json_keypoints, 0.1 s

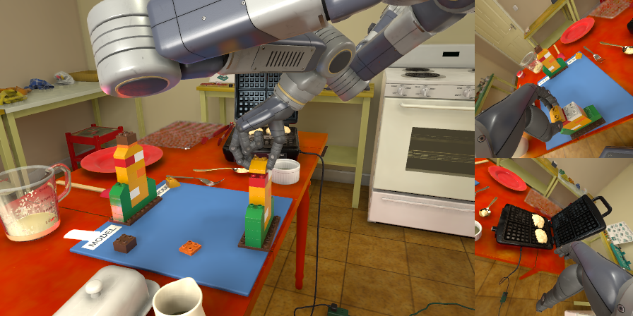R 398 -502 239, 0 0 -100, 100 -1 0, 96, tips 15 -12 123, 21 106 124, 4 106 125, -13 107 122, -28 104 102. L 343 85 174, 0 0 -100, -93 -36 0, 25, tips 14 -26 123, 23 -66 125, 6 -67 124, -10 -42 56, -22 -42 51. Base. Camera -2 584 414, 58 -73 -35, -79 -62 -2
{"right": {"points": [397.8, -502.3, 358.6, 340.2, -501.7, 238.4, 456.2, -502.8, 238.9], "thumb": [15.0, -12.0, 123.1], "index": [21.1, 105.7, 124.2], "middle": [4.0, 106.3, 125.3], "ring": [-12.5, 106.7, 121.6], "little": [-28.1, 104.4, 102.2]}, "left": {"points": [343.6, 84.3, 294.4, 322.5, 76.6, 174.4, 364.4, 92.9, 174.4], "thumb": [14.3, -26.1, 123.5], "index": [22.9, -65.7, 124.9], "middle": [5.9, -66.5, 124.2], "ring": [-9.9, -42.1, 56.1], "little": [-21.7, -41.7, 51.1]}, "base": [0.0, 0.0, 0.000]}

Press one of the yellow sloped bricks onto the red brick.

{"right": {"points": [397.1, -502.5, 358.7, 339.6, -501.8, 238.4, 455.6, -502.9, 238.9], "thumb": [14.9, -12.0, 123.1]}, "left": {"points": [343.2, 83.9, 291.7, 328.9, 79.0, 171.7, 357.2, 90.0, 171.7], "thumb": [19.9, -67.2, 104.3], "index": [20.6, -43.7, 116.7], "middle": [5.0, -46.3, 115.6], "ring": [-10.0, -41.6, 56.5], "little": [-21.0, -40.9, 51.9]}}
